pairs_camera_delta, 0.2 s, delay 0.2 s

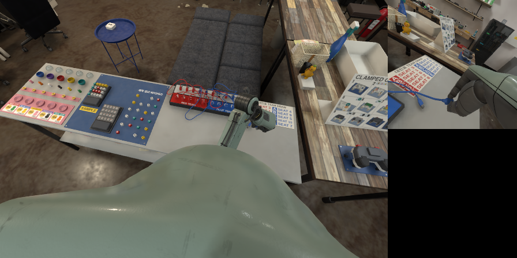R 326 -22 794, 3 31 95, 98 15 -8, 1, tips 12 39 150, 22 64 151, 8 54 76, -14 52 68. Base. Camera 847, 0 -47 -88

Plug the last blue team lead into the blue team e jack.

position x=+11 y=+72 z=+12 rotation rx=-9.2 ry=-2.2 rz=-2.5 grip=-1 thumb thumb_x=+8 thumb_y=+21 thumb_z=-6 index index_x=+3 index_y=-17 index_z=-6 middle middle_x=+0 middle_y=+0 middle_z=+0 ring ring_x=+0 ring_y=+0 ring_z=+0 | base forward=+0 left=+0 turn_left=+0.0
